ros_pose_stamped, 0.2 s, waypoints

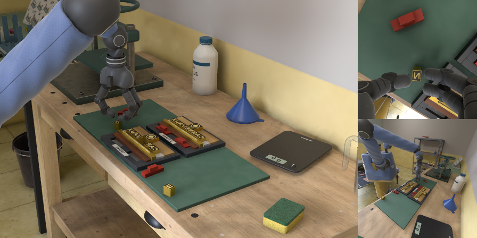R 601 -424 931, -1 0 -100, 5 -100 0, 20, tips 0 -22 159, 15 21 160, -15 21 160. Base. Camera -680 -1281 1626, 81 41 -42, 45 -89 1
pose: {position: {x: 0.6006, y: -0.4241, z: 0.9310}, orientation: {x: 1.000, y: 0.024, z: -0.004, w: 0.000}}
gripper: {position: 0.0203}
thumb: {thumb_x: 0.0000, thumb_y: -0.0222, thumb_z: 0.1585}
index: {index_x: 0.0152, index_y: 0.0205, index_z: 0.1598}
middle: {middle_x: -0.0152, middle_y: 0.0208, middle_z: 0.1605}
base: {forward: 0.0000, left: 0.0000, turn_left: 0.000}

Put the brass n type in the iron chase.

pose: {position: {x: 0.6005, y: -0.4236, z: 0.9295}, orientation: {x: 1.000, y: 0.023, z: -0.004, w: -0.001}}
gripper: {position: 0.0206}
thumb: {thumb_x: 0.0000, thumb_y: -0.0221, thumb_z: 0.1585}
index: {index_x: 0.0152, index_y: 0.0209, index_z: 0.1607}
middle: {middle_x: -0.0152, middle_y: 0.0209, middle_z: 0.1604}
